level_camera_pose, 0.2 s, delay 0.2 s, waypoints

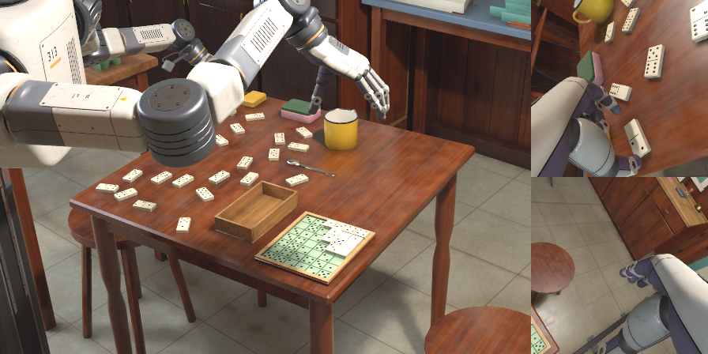R 112 609 1302, 0 100 0, 99 0 -13, 96, tips 15 -12 123, 21 106 124, 4 106 125, -13 107 122, -28 104 102. L -160 941 2097, 13 97 22, -89 2 45, 38, tips 15 -10 124, 15 -83 126, 7 -44 74, -10 -40 66, -21 -39 60. Base. Camera 983, -2 49 87, 100 5 0
R528652576500600500599500487096t500500500i500500500m500500500r500500500l500500500 L460735774513597522411502545038t500500500i500500500m500500500r500500500l500500500 B500500500

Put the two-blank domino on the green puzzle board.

L460736775513597523410502543038m500500499
